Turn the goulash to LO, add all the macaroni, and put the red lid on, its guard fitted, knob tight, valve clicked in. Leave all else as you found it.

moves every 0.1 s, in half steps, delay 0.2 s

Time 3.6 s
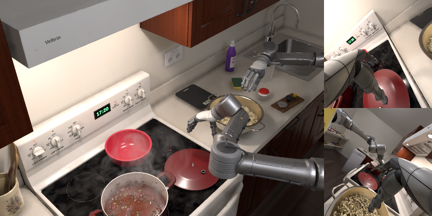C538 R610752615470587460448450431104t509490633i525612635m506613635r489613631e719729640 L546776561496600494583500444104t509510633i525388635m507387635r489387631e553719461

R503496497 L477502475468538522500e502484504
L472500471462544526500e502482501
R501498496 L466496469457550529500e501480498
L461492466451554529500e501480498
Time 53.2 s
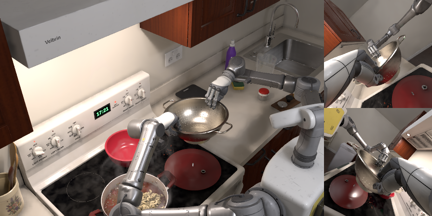C538 R566755593466587464441450437000t517542633i525555635m506555635r489556631e670735592 L522755547534587535440549437000t517457633i525445636m505445636r489442631e477754431

Rt497541477 Lt507454471 B500434500
Rt497541477 L500496494t507454471 B499435500
Rt497541477 Lt507454471 B499437499
Rt497541477 Lt507454471 B500439499
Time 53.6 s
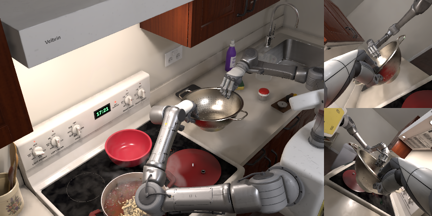C538 R584755611466587464441450437000t517542633i525555635m506555635r489556631e690735613 L540755566534587535440549437000t517457633i525445636m505445636r489442631e497754452

Rt497541477r499490495 Lt507454471 B500442500
Rt497541477 Lt507454471 B500447500
Rt497541477 Lt507454471 B500452500
Rt498541476 Lt507454471 B500458500
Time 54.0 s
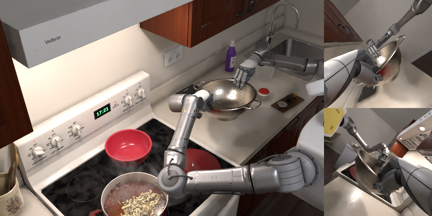C538 R602755630466587464441450437000t517542633i525555635m506555635r488556631e708735631 L558755584534587535439549437000t517457633i525445636m505445636r489442631e515754471

Rt498541476 Lt507454471 B499465500
Rt497541476 Lt507454471 B499472500
Rt497541476 Lt507454471 B500479500
Rt497541477 Lt507454471 B500487500
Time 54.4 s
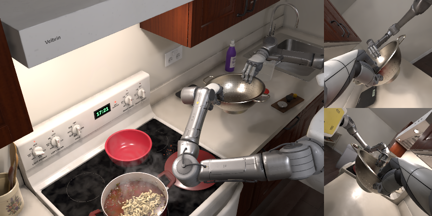C538 R614755642466587464441450437000t517542633i525555635m506555635r488556631e719735643 L570755596534587535439549437000t517457633i525445636m505445636r489442631e526754482

Rt497541477 Lt507454471
Rt497541476 Lt507454471
Rt497541476 Lt507454471
Rt497541476 Lt507454471
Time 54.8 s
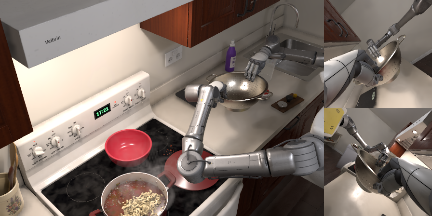C538 R615755643466587464441450437000t517542633i525555635m506555635r488556631e722735645 L571755598534587535440549437000t517457633i525445636m505445636r489442631e528754484

Rt497541477 Lt507454471
Rt497541476 Lt507454471
Rt497541476 Lt507454471
Rt497541476 Lt507454471
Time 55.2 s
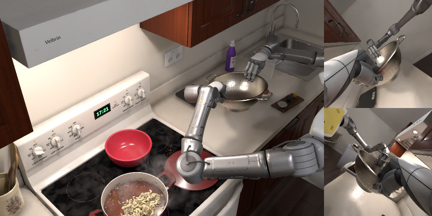C538 R616755643466587464441450437000t517542633i525555635m506555635r488556631e722735645 L571755598534587535439549437000t517457633i525445636m505445636r489442631e528754484

Rt497541476r501489494 Lt507454471
Rt497541476 Lt507454471
R503498497t497541476 L500498497502500501500t507454471
R507522495503504503500t497541476 L499522502503502503500t507454471
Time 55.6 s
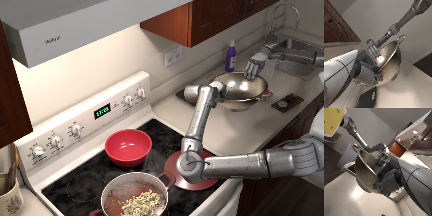C538 R615755643466587464441450437000t517542633i525555635m506555635r488556631e722735645 L571755598534587535440549437000t517457633i525445636m505445636r489442631e528754484

R512548492505508504500t497541476r501490495 L497550503505508504500t507454471
R516570490506514505500t497541476 L496570507507512504500t507454471i492528485
R518580489508516507500t497541476 L495580509509512505500t507454471
R517586486506514508500t497541477 L495584509508512507500t507454471
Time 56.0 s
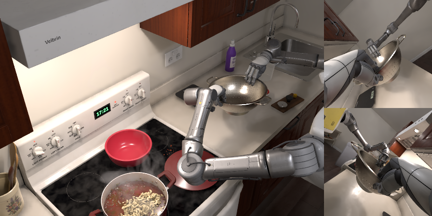C538 R617764642462587468439451438000t517542633i525555635m506555635r488556631e727738643 L571765600533587536435549442000t517457633i525445636m505445636r489442631e530759486

R517584486506514508500t497541476 L495582509506512505500t507454471
R515582489506514505500t497541476 L496580507507512504500t507454471
R511574491505510504500t497541477i494477487 L499572504506508502500t507454471
R505560494t497541477 L497558500503504503500t507454471
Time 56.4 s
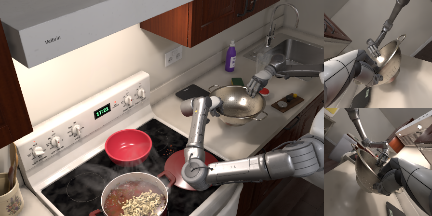C538 R620783641455586476435451442000t517542633i525555635m506555635r489556631e736746639 L570784602533587537427548451000t517457633i526445636m505445636r489442631e535769488

R503542497t497541476 L500540497t507454471
R503522497t497541476i494477487 L500520494t507454471
Rt497541476 L500504494t507454471
Rt497541477 Lt507454471
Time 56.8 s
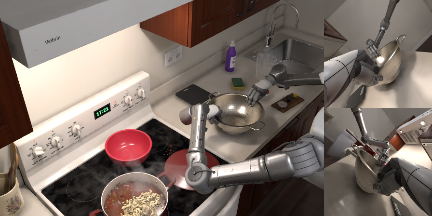C538 R621794640454586478435450443000t517542633i525555635m506555635r489556631e737752637 L569794603532587537426548453000t517457633i526445636m505445636r489442631e538774489

Rt497541477 Lt507454471
R500498497t499532485i496482491m499488493r500493496 L500498497t504463481i494522490m501512493r500504498
R500500497t498512496i499494497m500496498r500497499 Lt501487495i498508497m500504498r500502499
R500500497t500500499i500501500m501500500r500501500 L501498496t500501500i501500500m499500500r500499500
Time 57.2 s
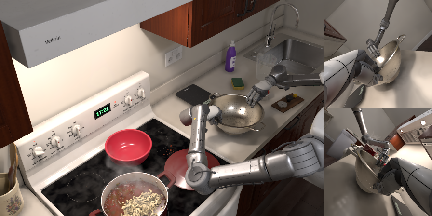C538 R621794640454586478435451443000t517542633i525555635m506555635r489556631e737752637 L569794603532587537426548453000t517457633i526444636m506445636r489442631e538774489

Rt500500499m500501500 L501498496501502498500i501500500m498499500
Rt500500499r500501500 Li499500500r500499500
Rt500500499i500501500m500501500r500501500 Lt500500499i499500499m499499499r500499500
Rt500499500i500503500m500503500r500503500 Lt500502500i499496500m499497500r500497500
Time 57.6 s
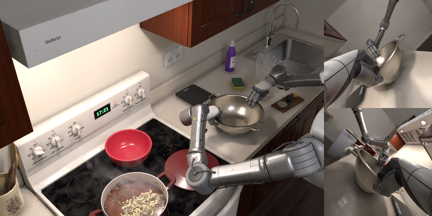C538 R621794640454586478435450443001t517539633i525557635m506556635r488558631e737752637 L570794603533587537426548454001t517460634i526442637m505443636r489440631e538774489

Rt499495501i500508500m500509500r500508500 Lt499506500i500489500m499492500r500493500
Rt498490501i500511500m500512500r500511500 L500498497t498509500i499488498m500490499r500490500
Rt498488501i500512500m500513500r500511500 Lt498510500i499490498m501489499r500490500e497494503
Rt498489500i500512500m500511500r500511500 Lt498510500i499492499m501490499r500490500
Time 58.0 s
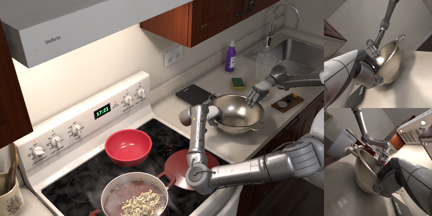C538 R621794640454586478435450443018t515532634i525566635m506567635r488568631e737752637 L570794603533587537426548454018t516467634i525432635m504434635r489432631e539774489

Rt498491500i500511500m500511500r500511500 Lt498510500i500491500m502489500r500489500
Rt498490500i500511500m500511500r500511500 Lt498511500i500490500m501489500r500488500
Rt499492500i500509500m500509500r500509500 Lt498510500i500490500m501490500r500489500
Rt499496500 Lr500494500
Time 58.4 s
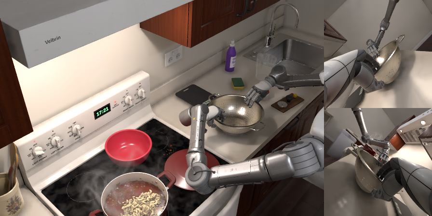C538 R621794640454586478435450443045t513519634i525581635m506581635r488582631e737752637 L569794603533587537426548454044t514480634i525420635m506420635r489418631e538773489

Lt500502500r500498500
Lr500501500
R508484499 L495484490
R519462506 L486462483
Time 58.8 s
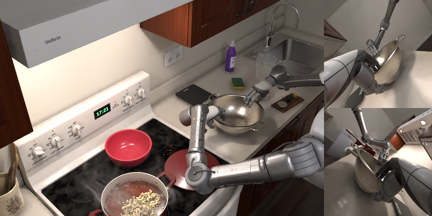C538 R621794640454586478435450443051t513517634i525584635m506585635r488585631e737752637 L569794603533587537426548454052t513484634i525416635m507416635r489414631e538773489

R526438509 L480438475
R529420512 L479420472
R523408510 L483408477
R513404503500500500500 L490406487
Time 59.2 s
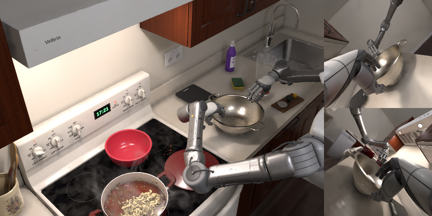C538 R626782643454586478434450443051t513517634i525585635m506585635r488585631e741744637 L566782599533587538426548453052t513483634i525416635m507416635r489415631e534768486

R507414501 L495414493e481452510
R503428497 L498428496
R500452497 L497452497
R500478497 L500478497
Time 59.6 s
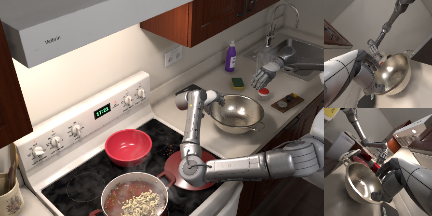C538 R628763644454586478434451443051t513517634i525585635m506585635r488585631e744734637 L564763597533587537426548454052t513483634i525416635m507416635r489415631e530758486

hold
hold
hold
hold
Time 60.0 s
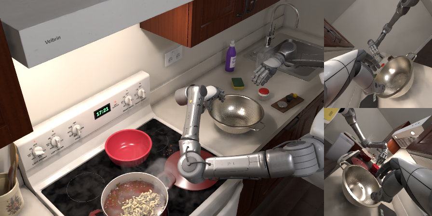C538 R628761644454586478434450443051t513517634i525585635m506585635r488585631e743733638 L564761598533587537426548454052t513483634i525416635m507416635r489415631e530757487

hold
R500502497506498502500
R501506498513496503500
R503508503520494504500
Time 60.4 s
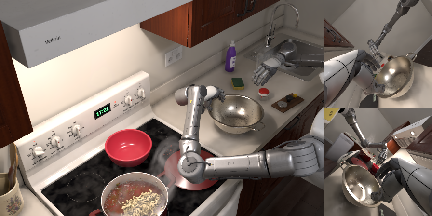C538 R628762644453586479435451442051t513517634i525585635m506585635r488585631e743733638 L564761597533587537426548454052t513483634i525416635m507416635r489415631e530757487

R505512504529490506500e500492500
R505516507536486510500e499488502
R506518508543482511500e499490502
R506522511549478510500e499486502
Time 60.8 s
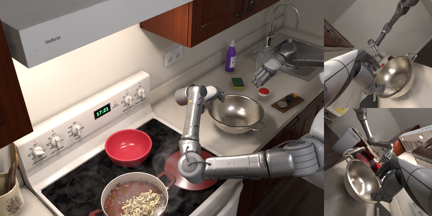C538 R628765646450586494442461428051t513517634i525585635m506585635r488585631e744731637 L564761598533587537426548454052t513483634i525416635m507416635r489415631e530757487

R508522515556474511500e499486502
R510520519563468512500e502482501
R511520520569464512500e504482501
R511516520572458512500e504482498
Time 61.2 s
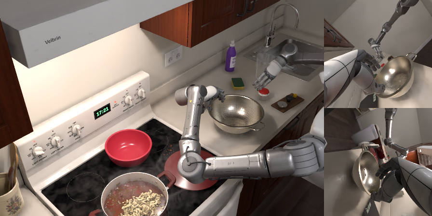C538 R630771652439577521465498407051t513517634i525585635m506585635r488585631e746727637 L564762598533587537426548454052t513483634i525416635m507416635r489415631e530757487

R513514522575452511500e505474497
R514514520577446508500e505476497
R516508521580442505500e510476495
R517506520581436504500e507478495
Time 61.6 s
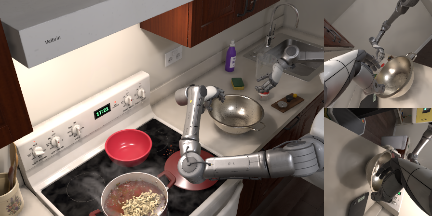C538 R631773657425557533494543410051t513517634i525585635m506585635r488585631e748721635 L564762597533587537426548454052t513483634i525416635m507416635r489415631e530757487

R518506513581432501500e508476494
R521504510581428498500e509476492
R523504507580424495500e508476491
R526506504579422491500e505474491
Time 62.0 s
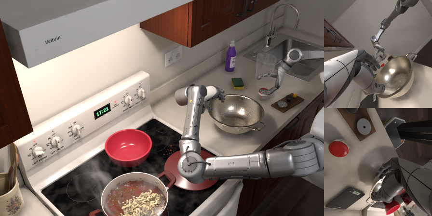C538 R635774661409538515531589468051t513517634i525585635m506585635r488585631e751715633 L564761598533587537426548454052t513483634i525416635m507416635r489415631e530757487

R528506501576420486500e508476491
R533508499572420483500e505478491
R535510499569420481500e509480489
R537512497568420476500e512482489
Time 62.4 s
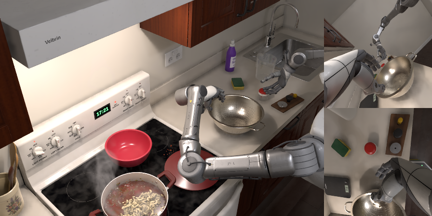C538 R642777660414548483537583542051t513517634i525585635m506585635r488585631e754709630 L564761598533587537426548454052t513483634i525416635m507416635r489415631e530757487

R541514498565424474500e509482489
R543512500560426473500e510482488
R544512501554428470500e506484490
R544512504550434469500
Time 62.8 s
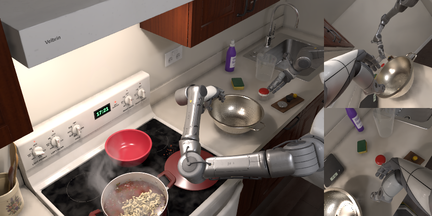C538 R652782660442575469510545589052t513517634i525585635m506585635r488585631e757704627 L564762598533587537426548454052t513483634i525416635m507416635r489415631e530757487

R543510505546438471500
R542508507543444471500
R539506507539448473500
R536504507533454473500
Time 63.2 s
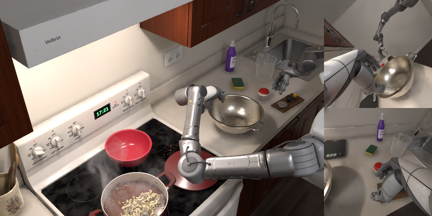C538 R662785662470592476478517596051t513517634i525585635m506585635r488585631e759700623 L564761598533587537426548454052t513483634i525416635m507416635r489415631e530757487

R532502509528462477500
R528500508524468478500
R522500505520472483500
R516500503515480489500
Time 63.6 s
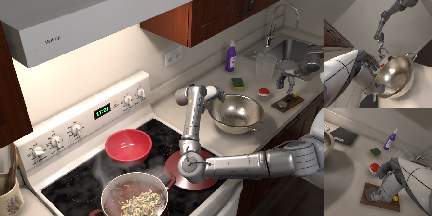C538 R671786666494600494449502586051t513517634i525585635m506585635r488585631e761697621 L564761598533587537426548454052t513483634i525416635m507416635r489415631e530757487

R510498501509488492500
R506498500505494494500
hold
hold
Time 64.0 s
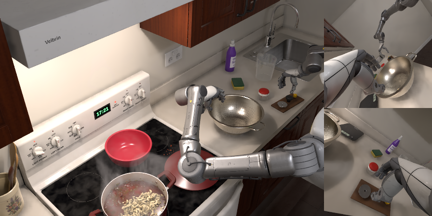C538 R673786667500600500442500581051t513517634i525585635m506585635r488585631e761697620 L564761597533587537426548454052t513483634i525416635m507416635r489415631e530757487

hold
Rt500499500i500502501m500501500
Rt499492501i500510502m500506501r500490497
Rt497483501i501520501m500516501r499474484
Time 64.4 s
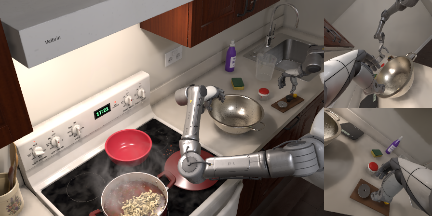C538 R673786667500600500442500581053t513516634i525586636m506585635r488585631e761697620 L564761598533587537426548454052t513483634i525416635m507416635r489415631e530757487

Rt496477499i501520500m500523500r500460459
Rt497482498i501516498m500521499r501472451
Ri500508498r502488461
hold
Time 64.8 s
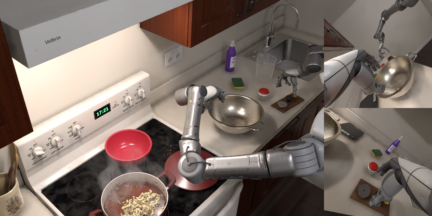C538 R673786667500600500442500581102t509492634i526611636m507610636r489544584e761697620 L564761598533587537426548454052t513483634i525416635m507416635r489415631e530757487

Rr500499493
Rt500502501i500502500m500499500r500500497
R500512497t501506501i500499500m500496500
R498536496t501509501i500494500m500492500
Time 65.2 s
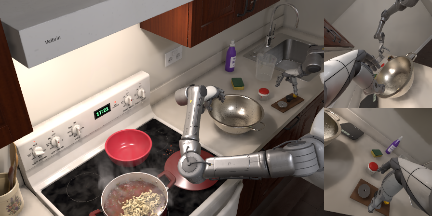C538 R673787667500600500442500581104t509491633i526611635m507612635r489543571e761697620 L564761598533587537426548454052t513483634i525416635m507416635r489415631e530757487

R497552497t502509500i500491500m500490500
R497560500i500490500m500490500
R497556500500498500500i500491500m500490500
R498542499t501502499i500496500m500495500
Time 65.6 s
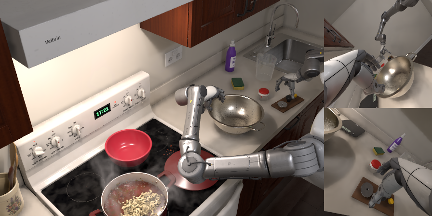C538 R672799667500600499441501581081t511502635i525599636m506600635r489543571e759702624 L564762598533587537426548454052t513483634i525416635m507416635r489415631e530757487

R500524497t501503500i500497500m500496500e485512514 L501498496
Rt501505500e491502508
R498496496t500502500i500500499
Rt500513500i500494500m500493499r500500498
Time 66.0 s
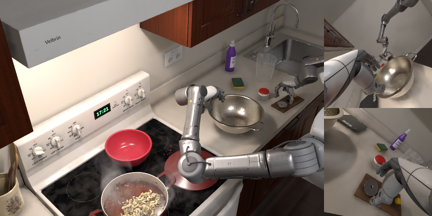C538 R672804667500600500441500581074t511505634i525595636m506595635r489543571e757705627 L564762598533587537426548454052t513483634i525416635m507416635r489415631e530757487

Rt500501500i500499500m501500500r500500501
Ri500501500m500502500r500500501
hold
R500504497i500501500
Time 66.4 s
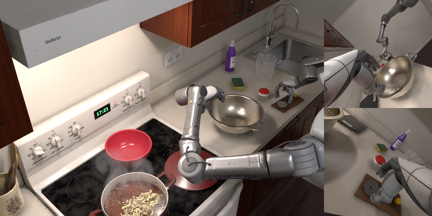C538 R672804667500600500441500581070t512508634i525594635m507594635r489543571e757705627 L564761598533587537426548454052t513483634i525416635m507416635r489415631e530757487

R500520497
R501532496
R500534497
R500528497
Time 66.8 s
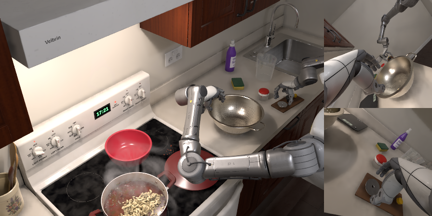C538 R672808667500600499441500581071t511507634i525595635m506595635r489543572e756707628 L564761597533587537426548454052t513483634i525416635m507416635r489415631e530757487

R501514498
R500502497
hold
hold
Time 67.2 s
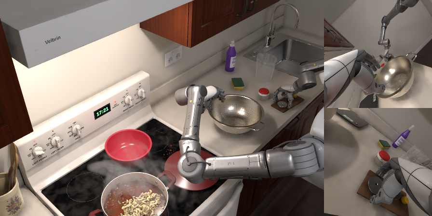C538 R672812667500600500441500581071t511507634i525594635m506595635r489543572e755709629 L564761598533587537426548454052t513483634i525416635m507416635r489415631e530757487

Rt500503500i500497500m500497500
Rt501505500i500495500m500495500
Ri500495500
Rt501504500i500495500m500495500
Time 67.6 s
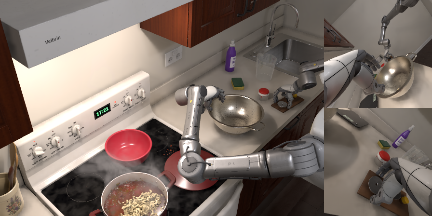C538 R672812667500600500441500581064t512510634i525591635m506591635r489543572e755709629 L564762598533587537426548454052t513483634i525416635m507416635r489415631e530757487

Rt501504500i500495500m500495500
Rt501504500i500495500m500495500
Rt501504500i500495500m500495500
Rt501504500i500495500m500495500
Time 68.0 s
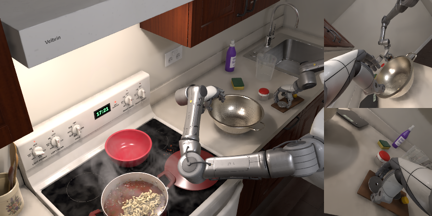C538 R672812667500600500441500581055t513514634i525585635m506586635r489543572e755709629 L564761598533587537426548454052t513483634i525416635m507416635r489415631e530757487

Rt501504500i500495500m500495500
Rt499500500i500499500m501500500
Rt500506500i500498500m500499500r500500499
Rt501512499i500496499m500496499r500500497
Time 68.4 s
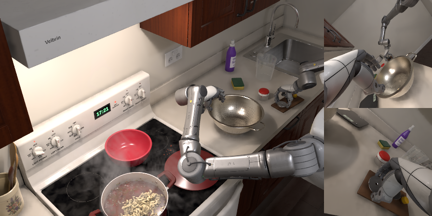C538 R672812667500600500441500581051t513515634i526582636m507583635r489543571e755709629 L564761598533587537426548454052t513483634i525416635m507416635r489415631e530757487

Rt501516498i499493499m500493498
Rt501514498r500500497
Rt501515498i499491499m500492498r500500497
Rt501515498r500500497
